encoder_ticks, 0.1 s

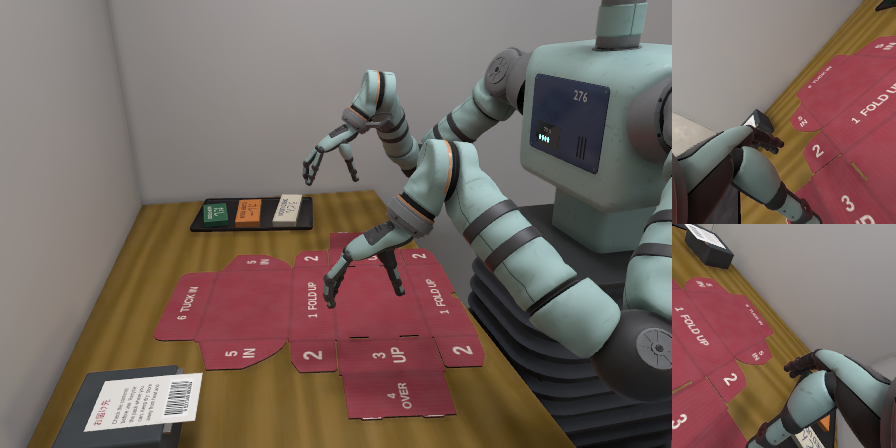R joints 28 35 -6 132 83 -140 87, 443 -243 161, -1 0 -100, 100 0 -1, 81, tips 13 -10 103, 18 89 104, 3 90 105. L joints 38 35 -30 123 69 -126 96, 469 147 122, -1 0 -100, -100 0 1, 81, tips 13 10 103, 18 -89 104, 3 -90 105. Torso joints 290. Base. Camera 619 701 481, -18 -90 -40, -98 19 0
2362,2443,1982,3544,2993,459,3038,81,13,-10,103,18,89,104,3,90,105,2483,2449,1703,3450,2831,611,3144,81,13,10,103,18,-89,104,3,-90,105,290,0,0,2048

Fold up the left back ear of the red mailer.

2362,2441,1983,3540,2989,463,3032,81,13,-10,103,18,89,104,3,90,105,2485,2448,1702,3444,2828,614,3140,81,13,10,103,18,-89,104,3,-90,105,290,-1,0,2048
